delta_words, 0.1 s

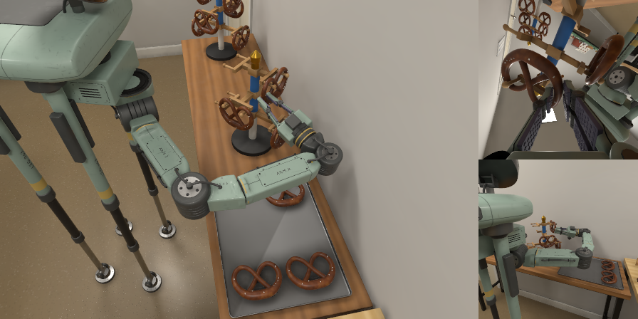R 81 607 770, -61 -17 78, -76 42 -50, 18. Base. Camera 871, 0 74 67, 100 0 0

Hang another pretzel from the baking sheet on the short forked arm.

R right 0 open 13 B500500500
